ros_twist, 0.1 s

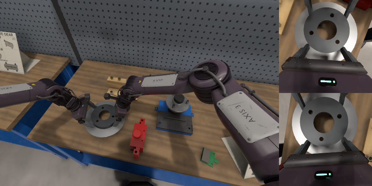R 511 139 64, -4 42 -91, 100 7 -1, 109. L 501 261 69, 3 -43 -90, -100 -9 1, 109. Base. Head 0 50. Camera 139 5 720, 63 0 -78, 0 -100 0

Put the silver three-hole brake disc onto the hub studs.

right_twist: {linear: {x: 0.000, y: -0.002, z: 0.043}, angular: {x: 0.00, y: 0.00, z: 0.00}}
right_gripper: {position: 0.100}
left_twist: {linear: {x: 0.000, y: -0.006, z: 0.042}, angular: {x: -0.05, y: -0.01, z: -0.02}}
left_gripper: {position: 0.100}
cmd_vel: {linear: {x: 0.000, y: 0.000}, angular: {z: 0.00}}
head: {pan: 0.00, tilt: 0.00}
